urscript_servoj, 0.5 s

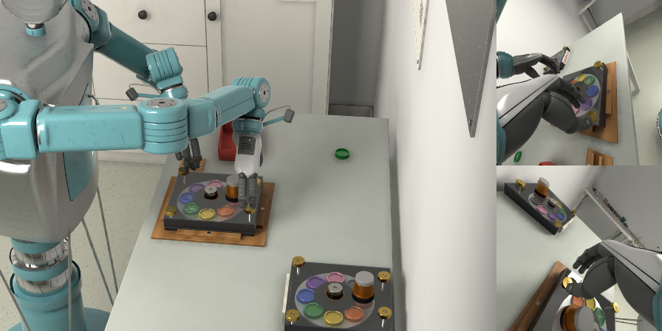R joints 99 -5 -104 62 -97 112 -22, 522 -53 88, 0 0 -100, -4 -100 0, 32, tips 15 23 124, 24 70 126, 6 71 125. L joints 41 35 -46 142 44 -90 23, 354 75 84, 0 0 -100, -62 78 0, 32, tips 15 -23 124, 24 -70 126, 6 -71 125. Torso joints 269. Base. Camera 690 -1465 1150, -10 82 -57, 99 12 -1
servoj([1.7304, -0.0895, -1.8177, 1.0804, -1.6915, 1.9549, -0.3899]) # right
rq_move(170) # right
set_thumb([0.015, 0.023, 0.124]) # right
set_index([0.024, 0.070, 0.126]) # right
set_middle([0.006, 0.071, 0.125]) # right
servoj([0.7161, 0.6097, -0.8098, 2.4704, 0.7596, -1.5697, 0.3966]) # left
rq_move(170) # left
set_thumb([0.015, -0.023, 0.124]) # left
set_index([0.024, -0.070, 0.126]) # left
set_middle([0.006, -0.071, 0.125]) # left
set_torso([0.269])
set_base([0.000, 0.000, 0.0000])

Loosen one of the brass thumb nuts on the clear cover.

servoj([1.7204, -0.0911, -1.8238, 1.0775, -1.6970, 1.9450, -0.3884]) # right
servoj([0.7094, 0.6098, -0.8139, 2.4718, 0.7516, -1.5629, 0.3956]) # left
rq_move(169) # left
set_thumb([0.015, -0.023, 0.125]) # left
